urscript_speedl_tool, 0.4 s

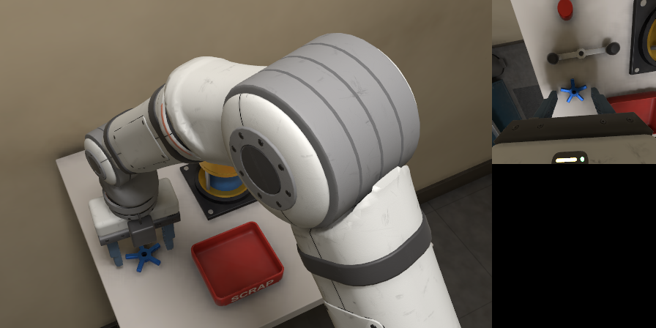R -129 738 447, 0 100 0, 92 0 38, 66. Camera 763, 2 77 64, 100 -3 0

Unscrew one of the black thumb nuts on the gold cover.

speedl(in_tool([0.036, 0.044, -0.142, -0.01, 0.00, 1.97]), a=5)
rq_move(195)
